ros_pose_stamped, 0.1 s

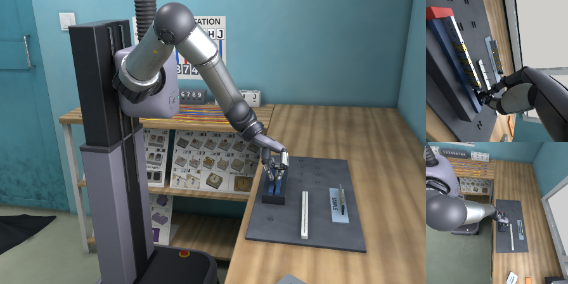R 473 -221 72, 10 -44 -89, 99 8 7, 0, tips 18 31 104, 18 46 105, 6 37 63, -8 34 56. Base. Camera 565 -1156 537, -25 90 -37, 97 26 -3
pose: {position: {x: 0.4729, y: -0.2215, z: 0.0717}, orientation: {x: 0.665, y: 0.709, z: -0.130, w: 0.195}}
gripper: {position: 0.0000}
thumb: {thumb_x: 0.0181, thumb_y: 0.0313, thumb_z: 0.1044}
index: {index_x: 0.0182, index_y: 0.0458, index_z: 0.1054}
middle: {middle_x: 0.0055, middle_y: 0.0366, middle_z: 0.0625}
ring: {ring_x: -0.0084, ring_y: 0.0336, ring_z: 0.0558}
base: {forward: 0.0000, left: 0.0000, turn_left: 0.000}

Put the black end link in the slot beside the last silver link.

pose: {position: {x: 0.4729, y: -0.2207, z: 0.0628}, orientation: {x: 0.663, y: 0.710, z: -0.124, w: 0.203}}
thumb: {thumb_x: 0.0184, thumb_y: 0.0346, thumb_z: 0.1034}
index: {index_x: 0.0180, index_y: 0.0436, index_z: 0.1047}
middle: {middle_x: 0.0057, middle_y: 0.0366, middle_z: 0.0626}
ring: {ring_x: -0.0077, ring_y: 0.0336, ring_z: 0.0558}
